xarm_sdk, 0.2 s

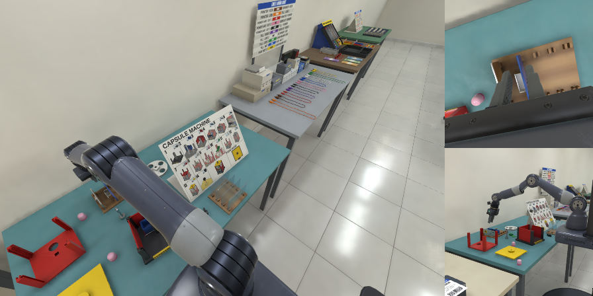R 763 91 877, 31 0 -95, 0 -100 0, 24. Base. Camera -4 92 1560, 47 -54 -70, -75 -66 0
arm.set_servo_cartesian([762.9, 90.9, 876.9, 179.8, -17.8, 0.1])
arm.set_gripper_position(187)
base.move(0.0, 0.0, 0.0)

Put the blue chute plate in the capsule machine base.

arm.set_servo_cartesian([763.1, 90.9, 860.9, 179.8, -17.7, -0.4])
base.move(0.1, -0.3, 0.0)
